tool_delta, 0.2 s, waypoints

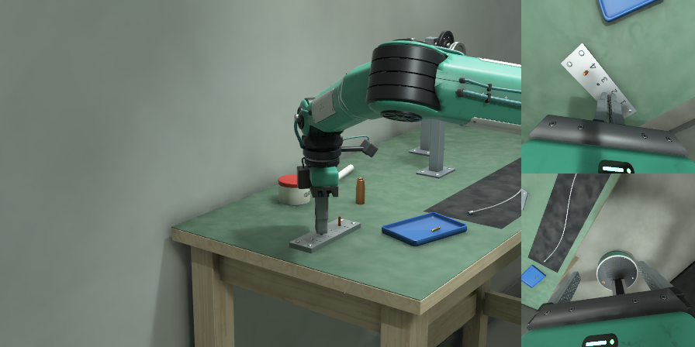R 763 288 1724, 0 100 0, 99 0 11, 110. L 106 571 1520, 0 100 -1, 5 -1 -100, 5. Camera 599, 0 29 96, 100 1 0

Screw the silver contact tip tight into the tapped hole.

R500500500500500500500 L500500500500500551499
